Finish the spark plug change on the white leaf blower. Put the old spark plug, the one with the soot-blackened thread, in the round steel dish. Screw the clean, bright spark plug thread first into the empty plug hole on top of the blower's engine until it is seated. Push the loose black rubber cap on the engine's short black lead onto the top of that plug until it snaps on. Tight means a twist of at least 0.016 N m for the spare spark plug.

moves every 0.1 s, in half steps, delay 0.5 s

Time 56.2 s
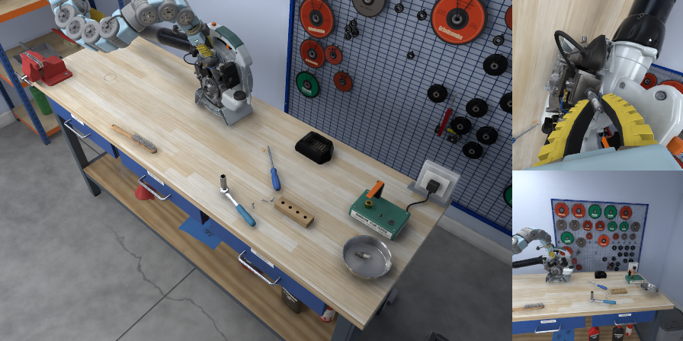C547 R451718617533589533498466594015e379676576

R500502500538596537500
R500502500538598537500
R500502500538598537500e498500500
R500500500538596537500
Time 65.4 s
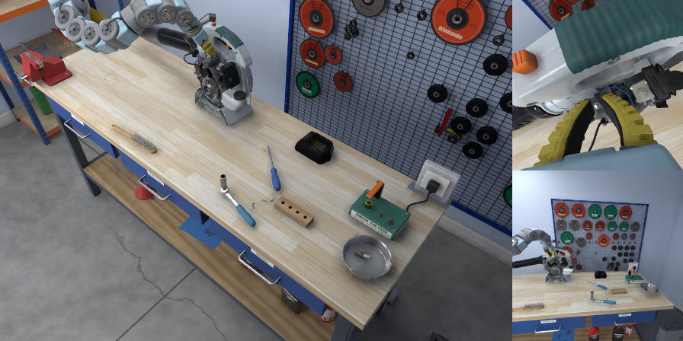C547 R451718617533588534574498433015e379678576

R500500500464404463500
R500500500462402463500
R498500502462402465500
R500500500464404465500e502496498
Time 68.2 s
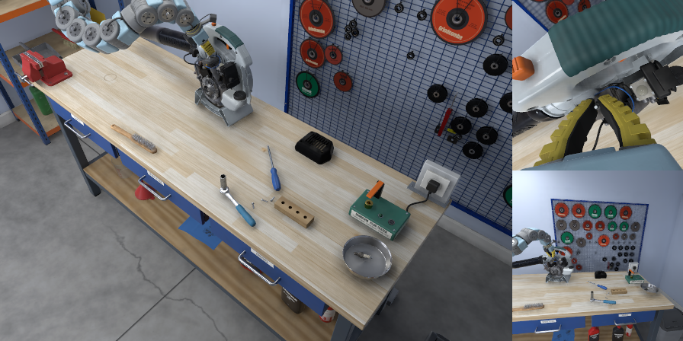C547 R451718617534588533539519410003e378677576

R498502500538596535500
R498502500538596535500
R498502500538598537500e502504502
R498502500540598537500
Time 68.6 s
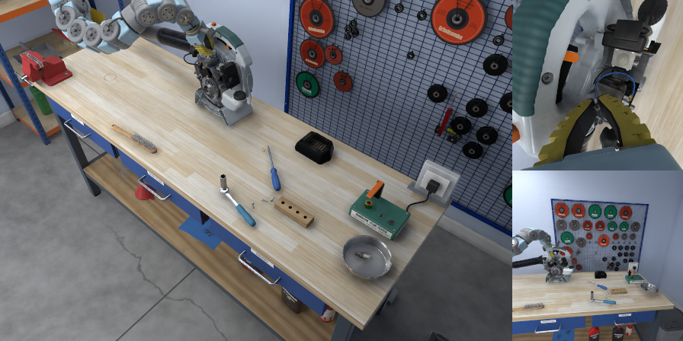C547 R451718617534588532453546424004e379678577

R498500500536584531510
R498500500509514505508
R500502500481442477500
R502502500468410466500e495490491
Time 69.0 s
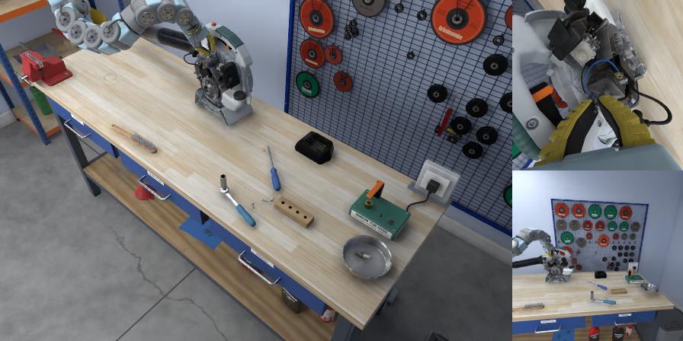C547 R451718617534589531411541481004e379680578

R500500500464404463500
R500498500464404463500
R500500500464404463500
R502500498464404463500e499492494
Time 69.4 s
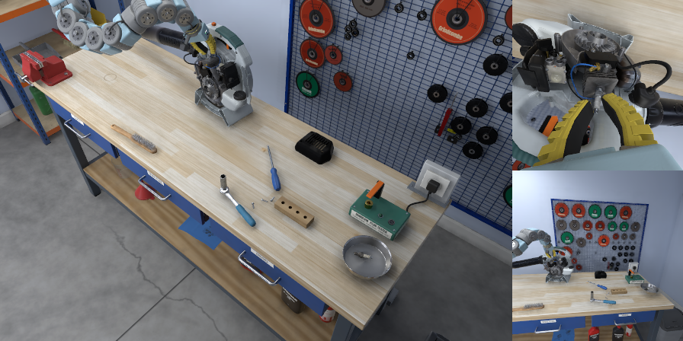C547 R451718617533588532406530514015e379681578

R502500500462404463500
R500500500464404463500
R500500502466406465500
R500500498464408465500e502494498
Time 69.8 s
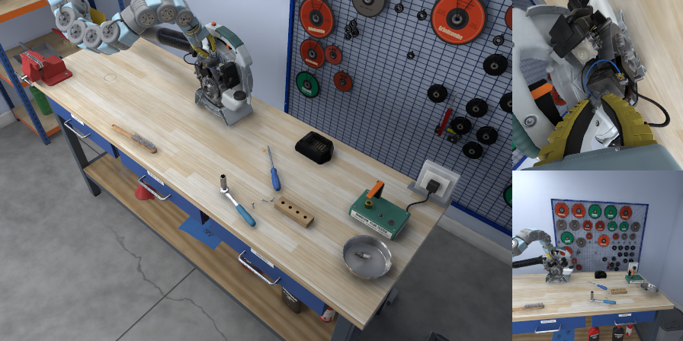C547 R451718617534588533441547434015e378679577

R500500500464408465500
R500500500464406465500
R500500500464406465500
R500500500464404463500e499494496
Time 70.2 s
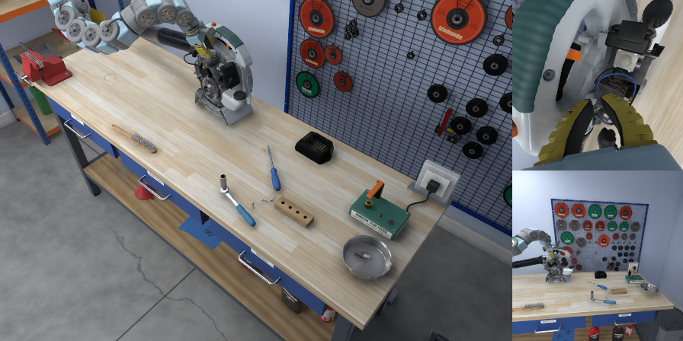C547 R451718617534588534515531406015e378679576

R500500500464404463500
R500500500464404463500
R500500502464404463500
R500500500462404463500e500492498
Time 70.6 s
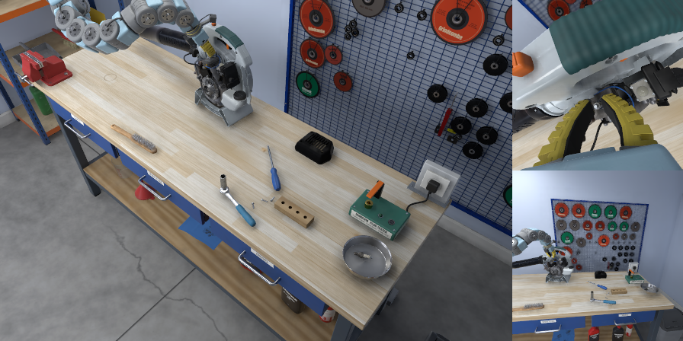C547 R451718617533588534572500430015e379678576

R500500498462404463500
R500500500464402465500
R500500500464402465500
R500500500464404463500
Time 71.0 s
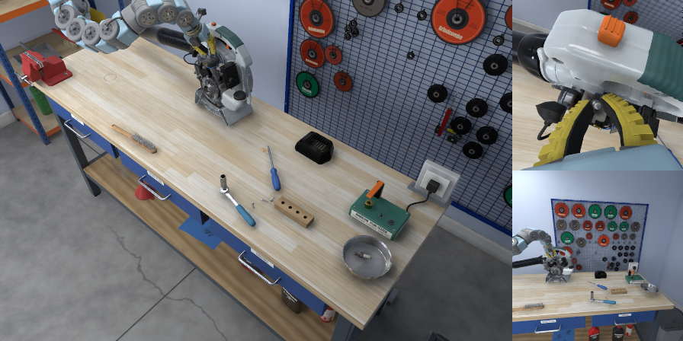C547 R451718617533588534594465500015e378678576

R500500500464408463500e497494496
R500500500477438475500
R500500500491474491500
hold
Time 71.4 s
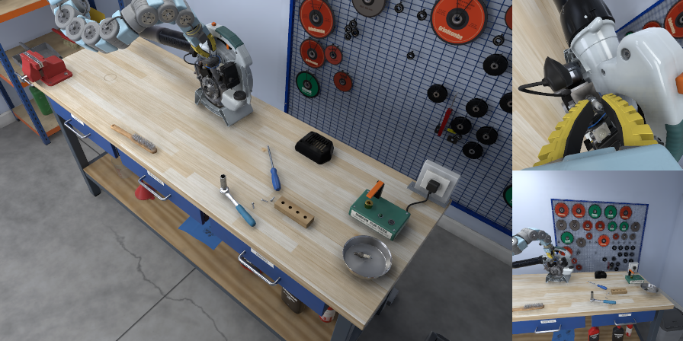C547 R451718617532589533554454570015e379677576

hold
R500500500514542516485
R500500500530582532500
R500500500536596537500e496496499
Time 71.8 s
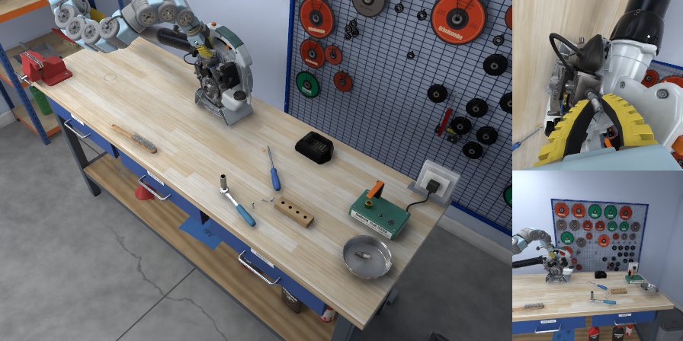C547 R451719617533588533498466594015e378677576

R500500500536598535500
R500502500536598535500
R500502498538596537500
R500502498538596537500e502502500
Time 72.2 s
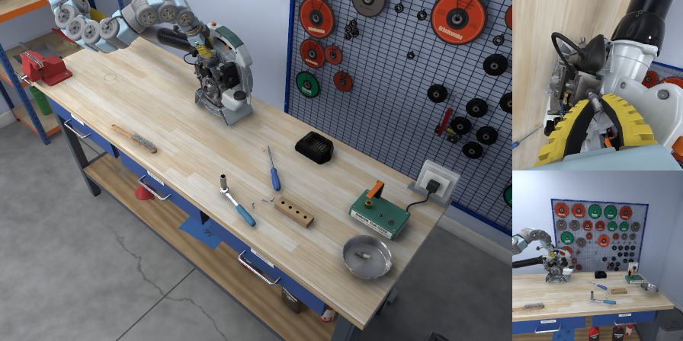C547 R451718617533589533520460589007e379677576

R500500500540598537500
R500500500540598535500
R500500498538598535500e496504498
R500500498538596535500
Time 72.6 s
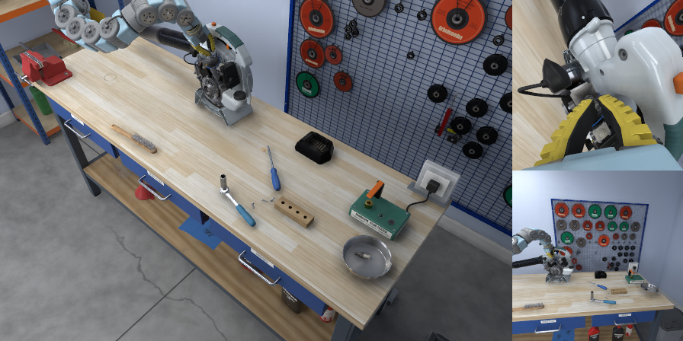C547 R451718617533589532582456537004e379677576

R500502500538596535500
R500502500538598535500e496502499
R500500498538598537500
R500500498538596537500
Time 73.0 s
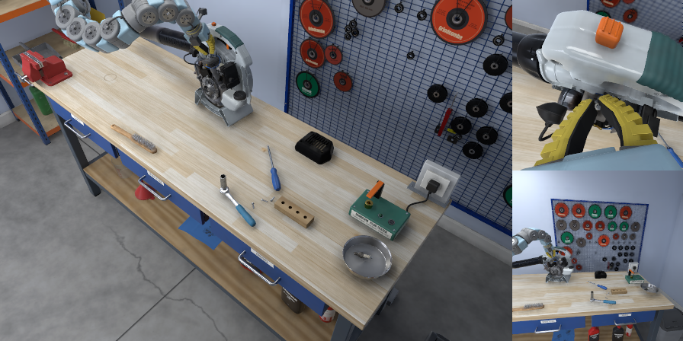C547 R451718617533589533590482460003e379677576

R500500498538596537500
R500500498538598537500e498502500
R500500498538598535500
R500500498538598535500
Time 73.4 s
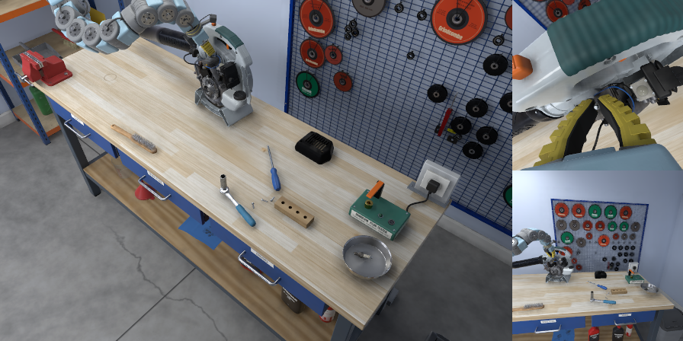C547 R451718617534588533538519410004e378678576

R500500498538598535500e496508499
R500500498538598535500
R500500500538598535500e498504500
R500500498540596535500
